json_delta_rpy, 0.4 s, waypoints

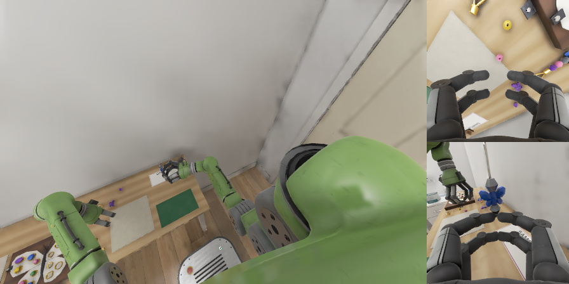R 549 10 112, 40 90 -16, 90 -42 -11, 3, tips 18 -11 131, 18 7 131, -18 6 130, -18 -6 130. L 492 317 66, 7 -7 -100, 72 69 0, 27, tips 19 21 131, 18 -21 131, -18 -21 131, -18 21 131. Base. Camera 100 -38 802, 56 -32 -76, -50 -87 0

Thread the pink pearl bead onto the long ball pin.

{"right": {"position": {"x": -0.2, "y": -0.8, "z": -0.1}, "rotation": {"roll": 0.7, "pitch": 0.1, "yaw": 0.0}, "grip": 0.00, "thumb": {"thumb_x": 0.0, "thumb_y": 8.8, "thumb_z": -5.7}, "index": {"index_x": 0.0, "index_y": -14.0, "index_z": -9.4}, "middle": {"middle_x": 0.0, "middle_y": -10.9, "middle_z": -6.4}, "ring": {"ring_x": 0.0, "ring_y": 11.9, "ring_z": -7.3}}, "left": {"position": {"x": -1.3, "y": 7.3, "z": -12.7}, "rotation": {"roll": 0.5, "pitch": -0.2, "yaw": 0.3}, "thumb": {"thumb_x": -1.0, "thumb_y": 0.0, "thumb_z": 0.0}, "index": {"index_x": 0.0, "index_y": 0.1, "index_z": 0.0}, "middle": {"middle_x": 0.0, "middle_y": -0.1, "middle_z": -0.1}, "ring": {"ring_x": 0.0, "ring_y": 0.1, "ring_z": -0.1}}, "base": {"forward": 0.2, "left": 0.0, "turn_left": 0.0}}
